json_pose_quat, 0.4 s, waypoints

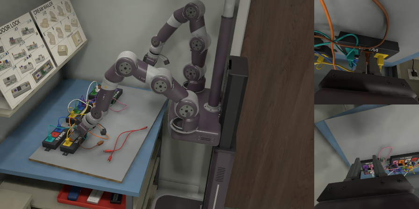R 335 -260 207, 25 -2 -97, 8 100 0, 36. L 584 226 63, 62 -5 -78, 9 100 0, 11. Base. Camera -17 1504 1074, 13 -85 -51, -98 -19 6
{"right": {"position": [0.335, -0.260, 0.207], "rotation": [0.128, 0.040, 0.991, -0.005], "gripper": 0.036}, "left": {"position": [0.584, 0.226, 0.063], "rotation": [0.330, 0.041, 0.943, -0.013], "gripper": 0.011}, "base": [0.000, 0.000, 0.000]}

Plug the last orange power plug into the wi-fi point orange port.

{"right": {"position": [0.335, -0.260, 0.208]}, "left": {"position": [0.583, 0.225, 0.062], "rotation": [0.325, 0.040, 0.945, -0.015], "gripper": 0.026}}
